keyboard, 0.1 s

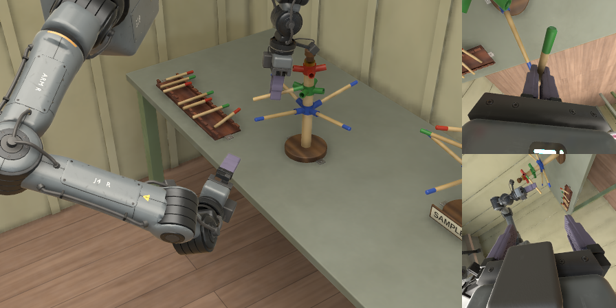R -39 825 1026, 25 18 95, -35 93 -9, 94. L 92 891 1476, -13 99 -11, 6 -10 -99, 10. Base. Camera 1156, -2 59 80, 100 3 0

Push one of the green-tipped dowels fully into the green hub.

L> d25 r1 s6 e5 x10
